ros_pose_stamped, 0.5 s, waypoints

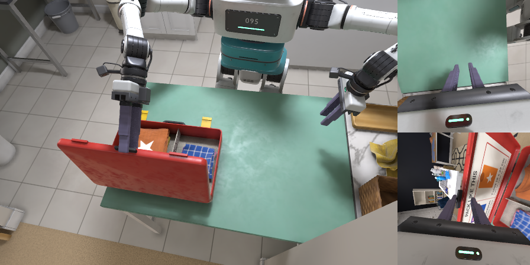R 763 -210 360, 84 12 -53, -53 -6 -85, 45. L 403 323 162, 2 -20 -98, -99 -12 0, 30. Base. Camera 979 109 932, -46 -23 -86, -29 95 -9
right_pose: {position: {x: 0.7626, y: -0.2099, z: 0.3604}, orientation: {x: -0.656, y: 0.578, z: -0.314, w: 0.369}}
right_gripper: {position: 0.0449}
left_pose: {position: {x: 0.4032, y: 0.3232, z: 0.1620}, orientation: {x: 0.743, y: -0.661, z: 0.077, w: 0.068}}
left_gripper: {position: 0.0297}
base: {forward: 0.0000, left: 0.0000, turn_left: 0.000}

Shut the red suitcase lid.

right_pose: {position: {x: 0.7579, y: -0.2105, z: 0.3543}, orientation: {x: -0.659, y: 0.579, z: -0.313, w: 0.364}}
right_gripper: {position: 0.0441}
left_pose: {position: {x: 0.4036, y: 0.3232, z: 0.1616}, orientation: {x: 0.743, y: -0.661, z: 0.077, w: 0.068}}
base: {forward: 0.0002, left: -0.0001, turn_left: 0.000}
